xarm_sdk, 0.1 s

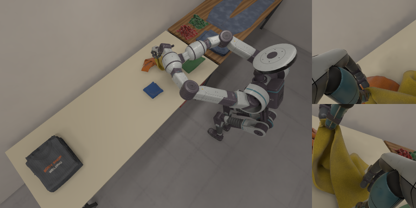R 854 185 862, 2 -2 -100, 78 -62 3, 35, tips 21 30 153, 30 85 155, 6 86 154. L 988 274 953, 3 0 -100, -100 9 -3, 0, tips 21 -50 151, 29 -71 154, 6 -70 153. Base. Camera 270 1105 2178, 27 -33 -90, -74 -68 2
right.set_servo_cartesian([854.4, 185.1, 862.4, 178.4, 0.3, 51.5])
right.set_gripper_position(250)
right.move_thumb(21.4, 30.3, 153.1)
right.move_index(30.2, 85.3, 154.6)
right.move_middle(5.8, 86.1, 154.2)
left.set_servo_cartesian([987.8, 273.7, 952.6, -178.5, 0.1, -95.1])
left.set_gripper_position(1)
left.move_thumb(21.0, -49.6, 151.3)
left.move_index(29.3, -70.7, 153.7)
left.move_middle(6.1, -69.7, 153.3)
base.move(0.0, 0.0, 0.0)

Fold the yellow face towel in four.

right.set_servo_cartesian([859.9, 198.8, 853.4, 178.5, -0.2, 49.0])
right.set_gripper_position(254)
right.move_thumb(21.4, 29.3, 153.1)
right.move_index(29.2, 85.5, 154.6)
right.move_middle(5.7, 85.8, 154.3)
left.set_servo_cartesian([991.4, 273.4, 942.7, -178.3, 0.2, -95.0])
left.set_gripper_position(0)
left.move_thumb(22.1, -55.4, 149.5)
left.move_index(29.1, -65.4, 151.9)
left.move_middle(6.2, -69.2, 153.3)
base.move(0.0, -0.1, 0.0)
